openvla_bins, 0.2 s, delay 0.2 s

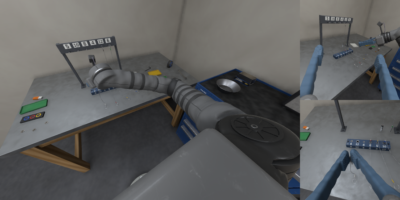R -317 -104 581, -57 -7 82, 73 -50 47, 2. L -531 43 294, 34 -62 70, 94 25 -24, 124. Camera 566, 0 -68 -73

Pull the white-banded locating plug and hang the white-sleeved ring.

128 113 117 130 126 129 0 128 128 128 128 128 128 255
